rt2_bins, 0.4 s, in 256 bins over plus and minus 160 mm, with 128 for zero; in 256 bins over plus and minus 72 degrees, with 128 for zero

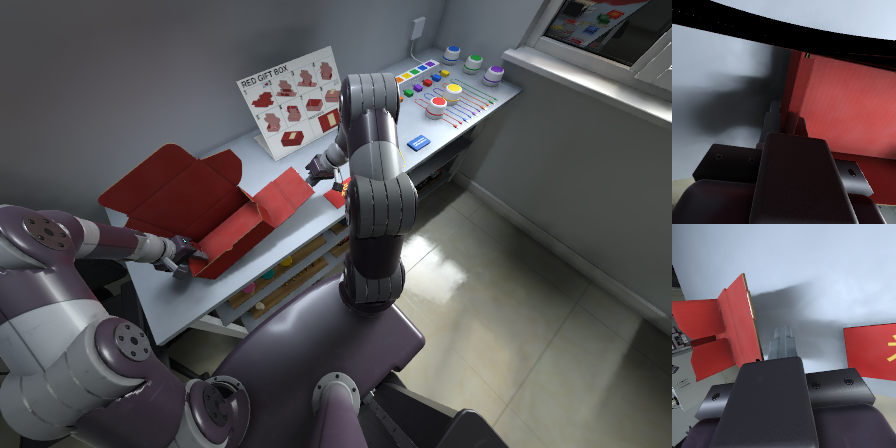R 455 -290 91, 36 49 -80, -2 -85 -53, 0. L 473 117 29, 5 -29 -96, -2 -96 29, 13. Base. Camera -5 -43 711, 39 -32 -86, -63 -78 0

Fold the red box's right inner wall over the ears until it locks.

0 129 149 163 130 128 128 255 128 128 127 133 127 127 255 128 128 128
